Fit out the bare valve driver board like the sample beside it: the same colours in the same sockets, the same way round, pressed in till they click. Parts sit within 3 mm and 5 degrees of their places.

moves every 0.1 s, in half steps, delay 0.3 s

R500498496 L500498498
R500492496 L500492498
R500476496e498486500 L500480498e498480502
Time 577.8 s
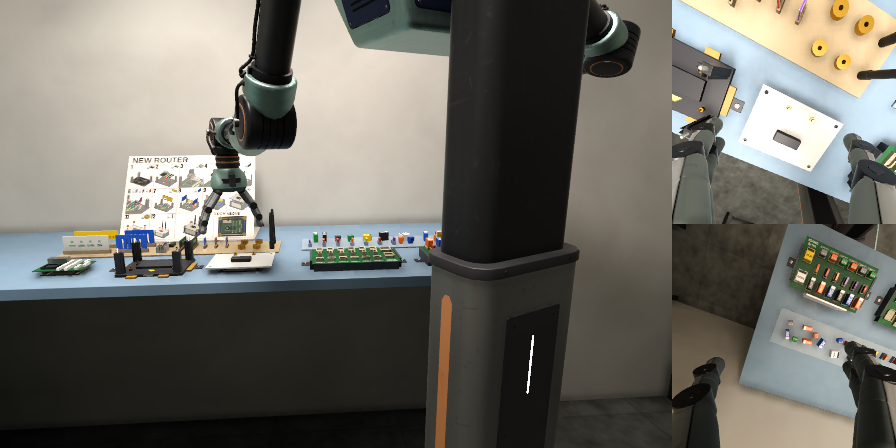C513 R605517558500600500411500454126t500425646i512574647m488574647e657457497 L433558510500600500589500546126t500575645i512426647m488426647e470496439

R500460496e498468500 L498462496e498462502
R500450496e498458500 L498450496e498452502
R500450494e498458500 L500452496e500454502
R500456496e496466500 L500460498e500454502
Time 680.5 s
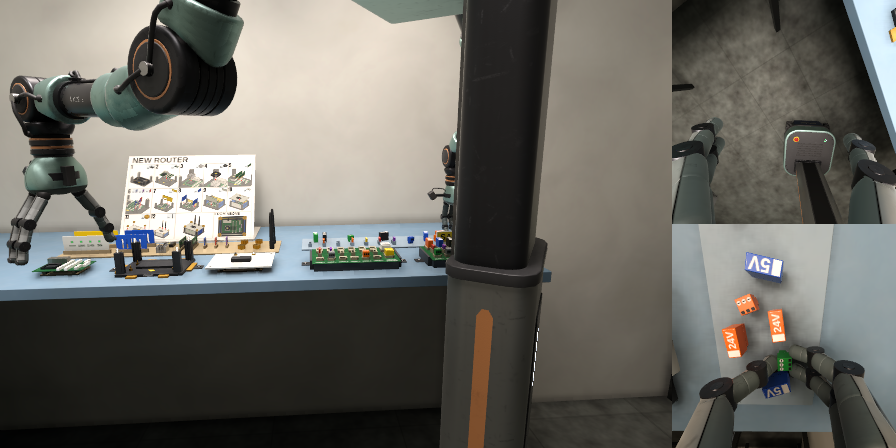C513 R592578566500600501486499599010t500486645i512513646m488513647e593461511 L387546418500600500548500588126t500575645i512426647m488426647e456483380

R501462498500498500500
R495440494500488500500
R482430484500472500500
R452448464500442500500
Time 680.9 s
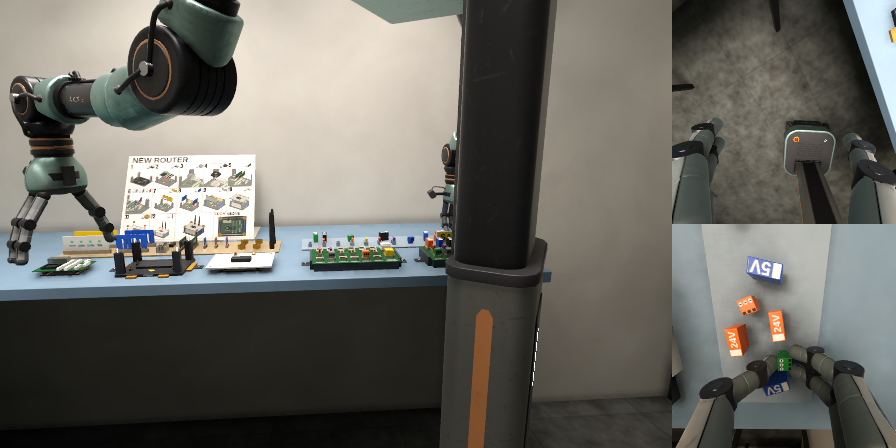C513 R592574567500600501485499599010t500486645i512513646m488513647e596457512 L387546418500600500548500588126t500575645i512426647m488426647e456483380

R422476443498416499500
R402492431497402500500
R394496424499396502500
R392498418499392502500
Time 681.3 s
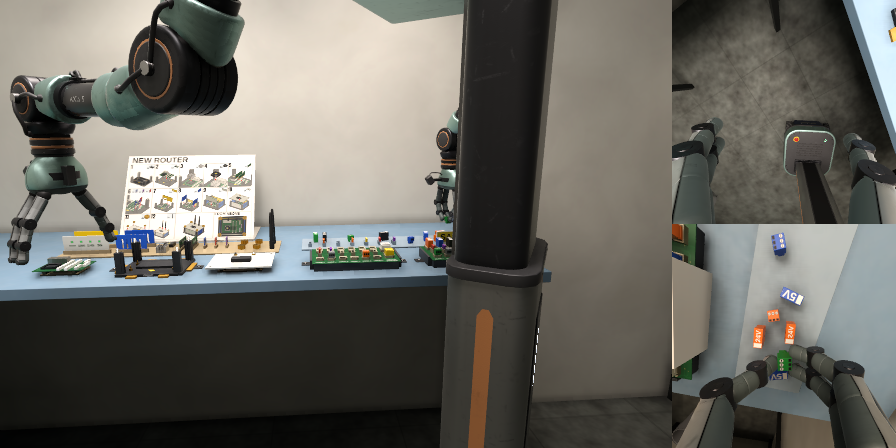C513 R583565560500600501449499586010t500486645i512513646m488513647e602442517 L387546418500600500548500588126t500575645i512426647m488426647e456483380

R391498415500392500500
R397498417500396500500
R397498414499394502500
R398498413499392502500
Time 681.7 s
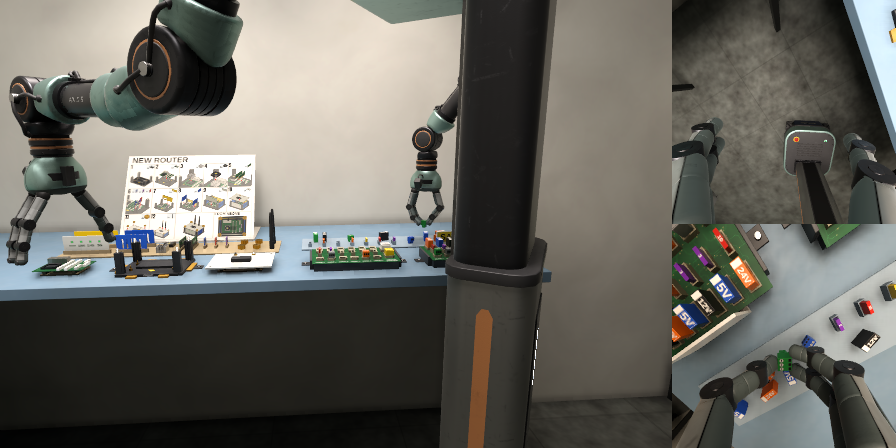C513 R560565544500600500404500527010t500486645i512513646m488513647e603446514 L387546418500600500548500588126t500575645i512426647m488426647e456483380

R401498412499394502500
R402498408499394502500
R403498406499394502500
R409498405499394502500
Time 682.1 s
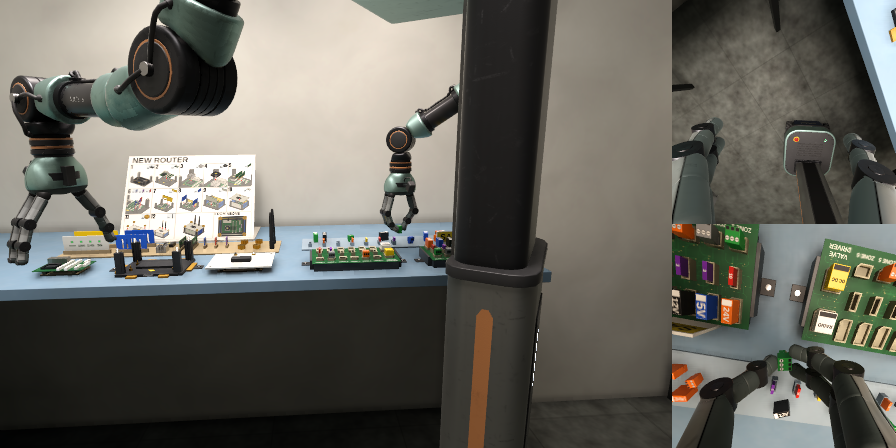C513 R539565526500600499412499452010t500486645i512513646m488513647e601463500 L387546418500600500548500588126t500575645i512426647m488426647e456483380

R415500410499398502500
R428512423499406502500
R446524442500420503500
R473528467502450501500
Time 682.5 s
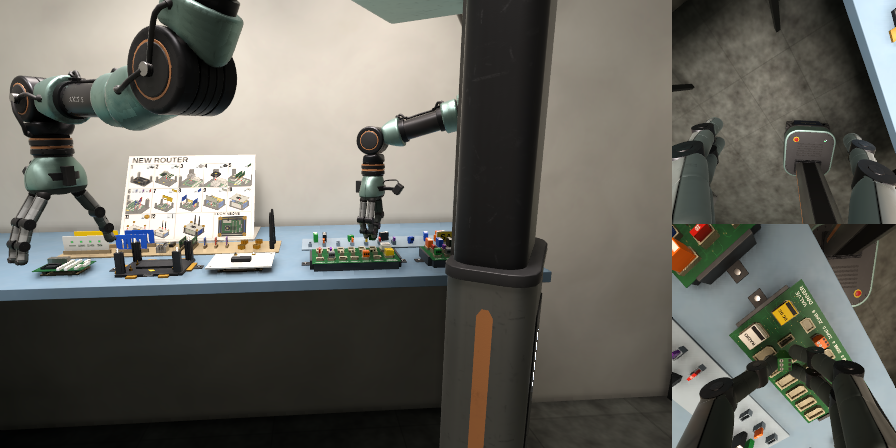C513 R520565507500600498468498405010t500486645i512513646m488513647e589481477 L387546418500600500548500588126t500575645i512426647m488426647e456483380

R491524486500476500500
R501514496
hold
hold
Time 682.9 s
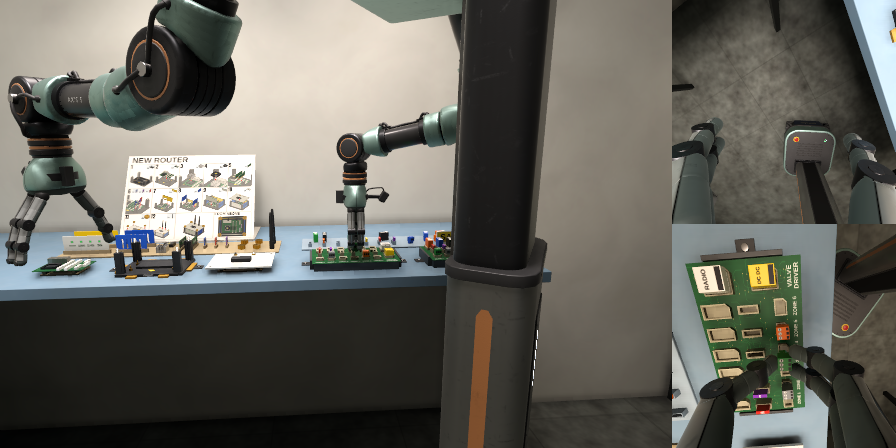C513 R512570499500600498507498400010t500486645i512513646m488513647e580487465 L386546418500600500548500588126t500575645i512426647m488426647e456483380

hold
hold
hold
hold
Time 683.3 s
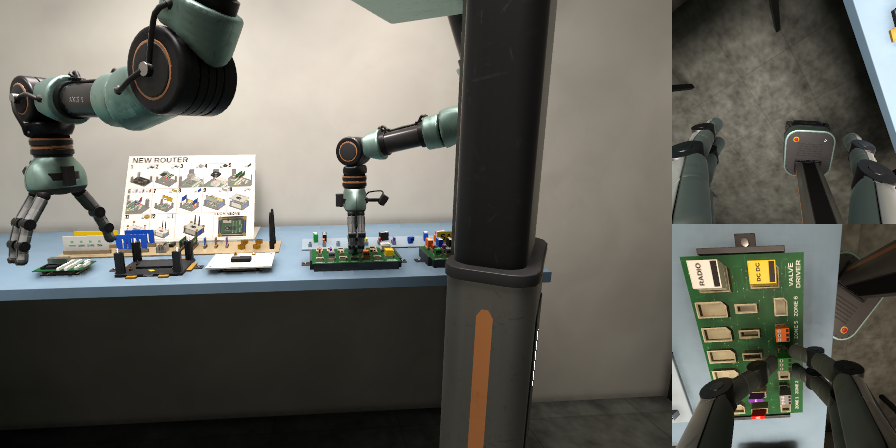C513 R512571499500600498508498400010t500486645i512513646m488513647e579487465 L387546418500600500548500588126t500575645i512426647m488426647e456484380

R502500501
Rt500504499m500495498
hold
hold
R503500500496498502500
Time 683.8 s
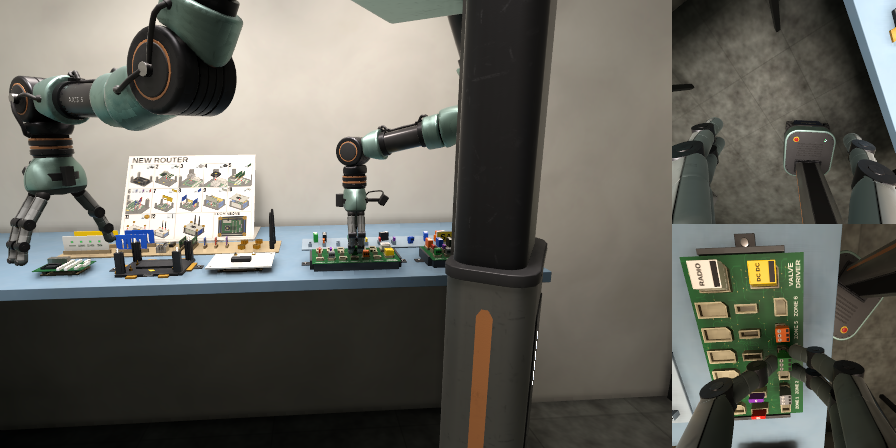C513 R512571499500600498508498400010t500486645i512513646m488513647e579487466 L387546418500600500548500588126t500575645i512426647m488426647e456483380

R502500501493498502500
R502502501492498501500
R502504501493498502500
R503506500496498502500
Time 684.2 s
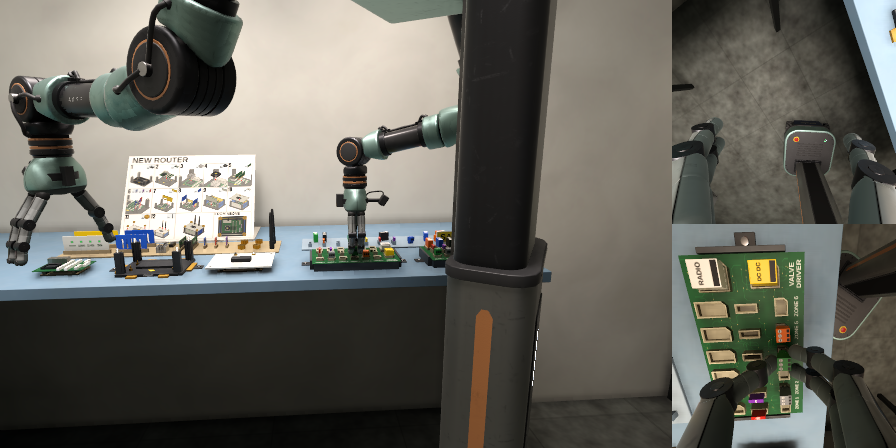C513 R512571499499600495509495400010t500485645i512513646m488512647e580487467 L387546418500600500548500588126t500575645i512426647m488426647e456483380

R503504500
R501502496
R501502496
R500502497
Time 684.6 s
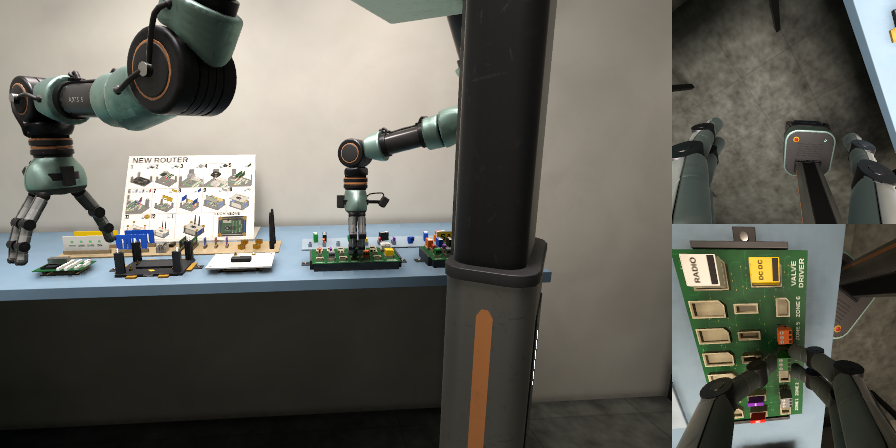C513 R512572500499600492510492401010t500485645i512513646m488512647e580487469 L387546418500600500548500588126t500575645i512426647m488426647e456483380

R500500500
R502500501
hold
hold
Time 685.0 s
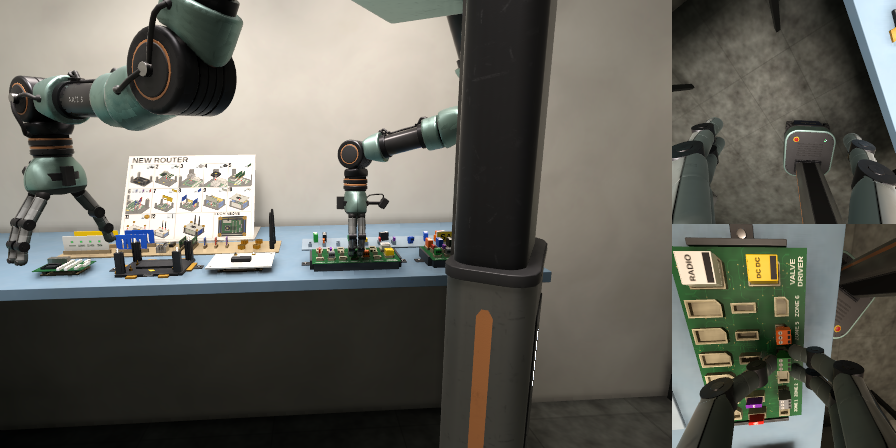C513 R512573499499600492510492401010t500485645i512513646m488512647e579487469 L387546418500600500548500588126t500575645i512426647m488426647e456483380

R503500500
hold
R501500498
hold
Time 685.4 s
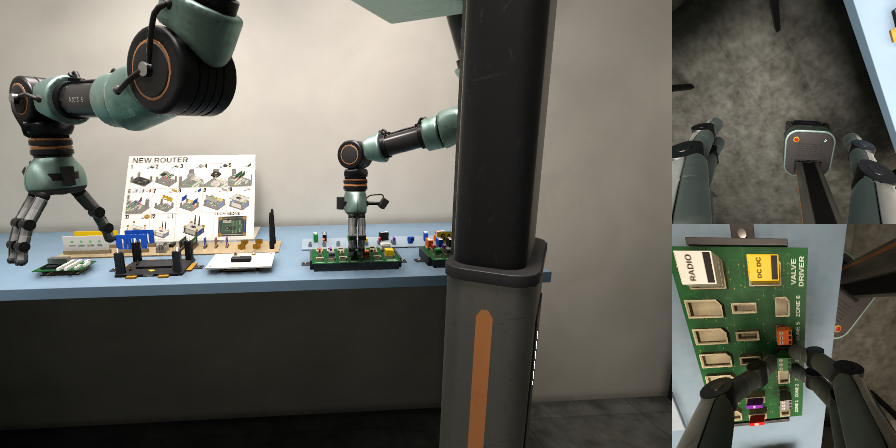C513 R512573499499600492510492401010t500486645i512513646m488512647e579487469 L387546418500600500548500588126t500575645i512426647m488426647e456483380

hold
hold
hold
hold
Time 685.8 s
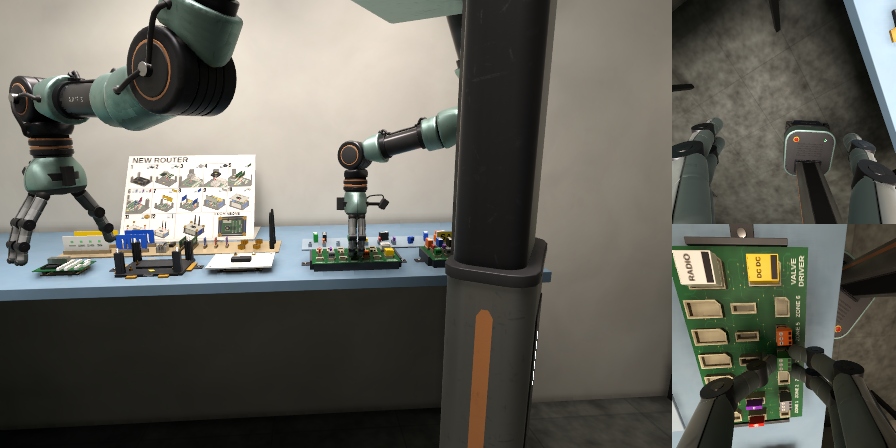C513 R512573499499600492510492401010t500486645i512513646m488512647e579487469 L387546418500600500548500588126t500575645i512426647m488426647e456483380

Rt500503499i500498499m500498499
Rt500501500i500499500m500499500
Rt500498500i500502500m500502500
Rt500497500i500503500m500503500
Rt500496500i500504500m500504500
Rt500496500i500504500
Rt500498500m500503500
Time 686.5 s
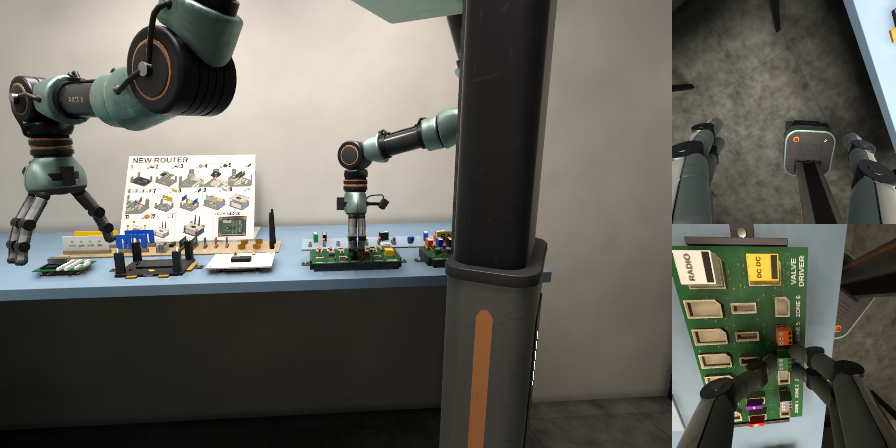C513 R512573499499600492510492401013t500484646i512514647m488514647e579487469 L387546418500600500548500588126t500575645i512426647m488426647e456483380

hold
R501496498503500500500t500499500
R501490498506500499500m500501500
R502482497508500499500
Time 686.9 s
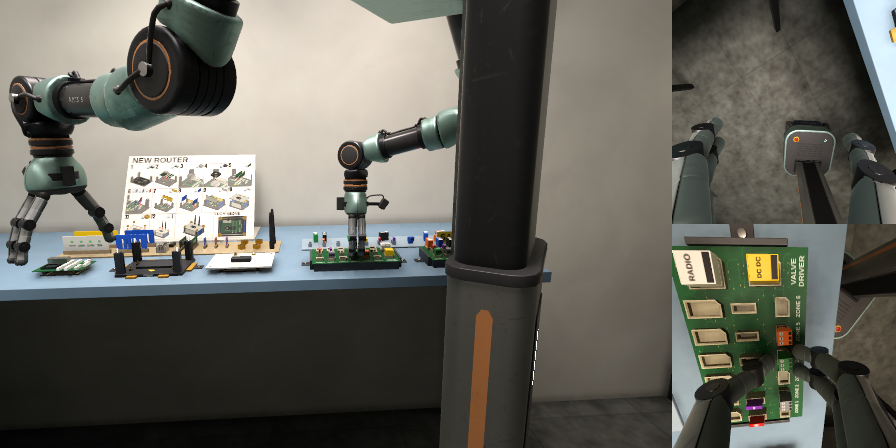C513 R512573499499600492510492401020t500481646i512518647m488517647e579487469 L387546418500600500548500588126t500575645i512426647m488426647e456483380

R502478494511500498500
R503480490511500498500
R501486483507500500500
R503492477
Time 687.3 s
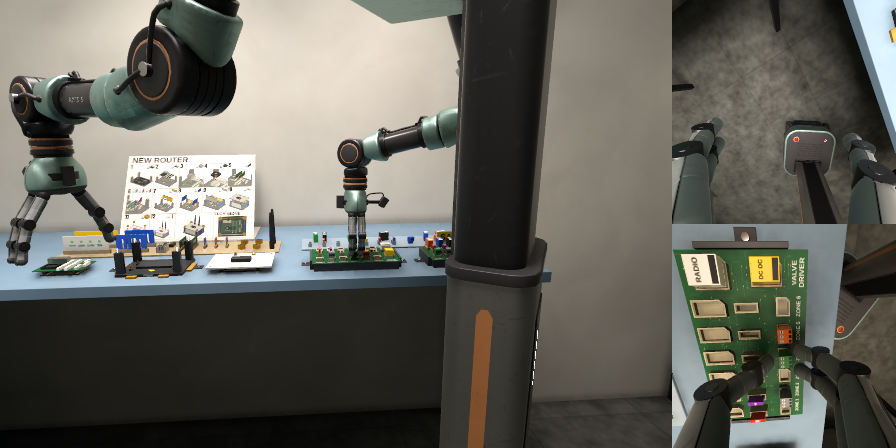C513 R512571499499600496510496401021t500480646i512519647m488518647e580487466 L387546418500600500548500588126t500575645i512426647m488426647e456483380

R502498474
R503502480
R501504488
R504510495
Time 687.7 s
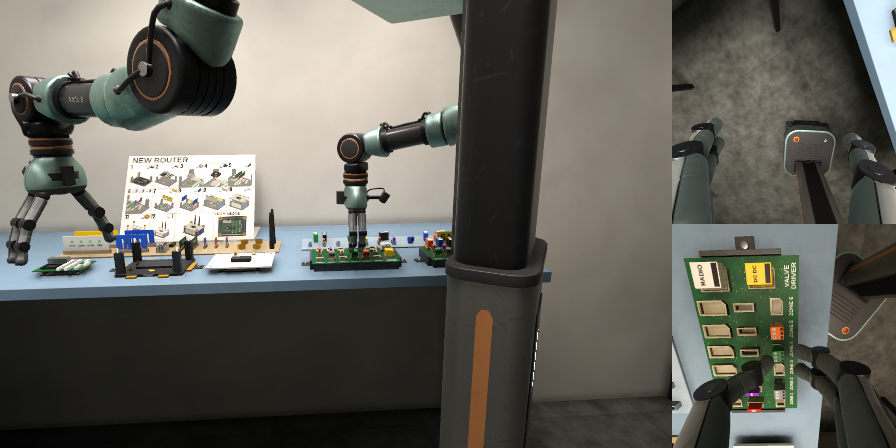C513 R513569496499600500510501400021t500480646i512519647m488518647e581487460 L387546418500600500548500588126t500575645i512426647m488426647e456483380

R504514498
R507522498
R511530496
R511532496498500499500
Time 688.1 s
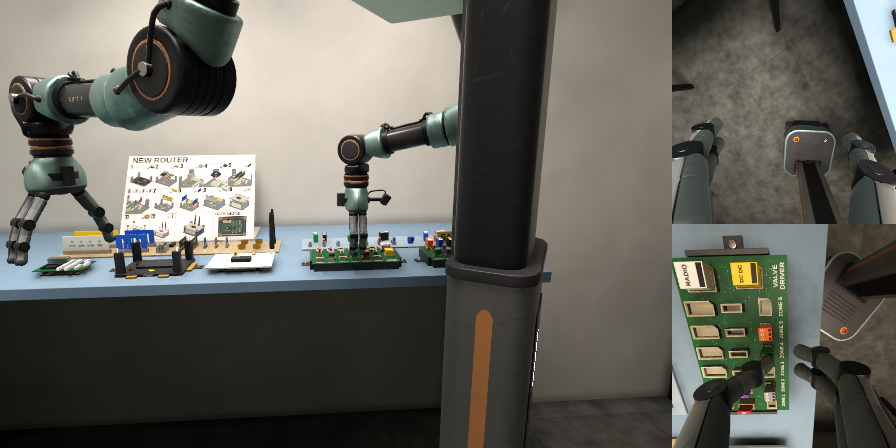C513 R513570494499600501510501400020t500481645i512519647m488518647e580487458 L387546418500600500548500588126t500575645i512426647m488426647e456483380

R512532494t500496503
R513532492t500495504
R513532490t500493505
R512530487t500492506
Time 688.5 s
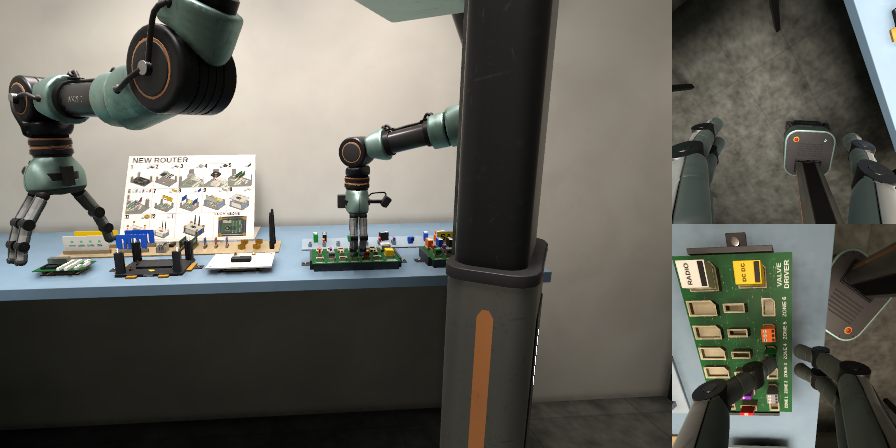C513 R513571495498600504510504401017t500484642i512519647m488518647e580487458 L387546418500600500548500588126t500575645i512426647m488426647e456483380

R511528488t500491506
R509520492t500491507
R505510494t500491506
R504506495
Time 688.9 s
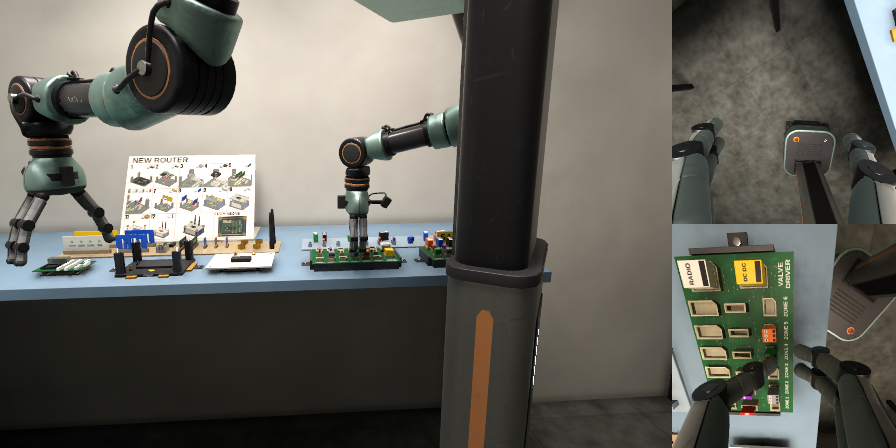C513 R513571495498600505510505401018t500483643i512519647m488518647e580487457 L387546418500600500548500588126t500575645i512426647m488426647e456483380

Rt500492504
hold
Rt500493502
hold
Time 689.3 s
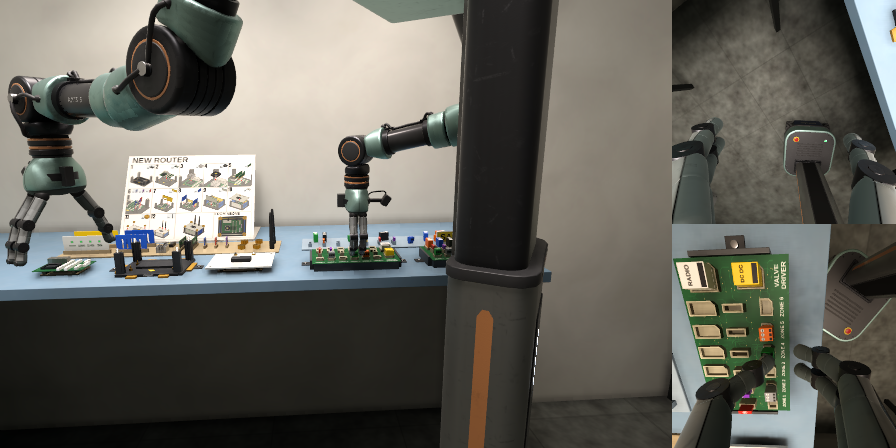C513 R513570494499600503510503401021t500481647i512519647m488518647e580487457 L387546418500600500548500588126t500575645i512426647m488426647e456483380

R503504500
R503490500t500493501
R504482505497502500500t500494501
R503478515497506500500t500501499
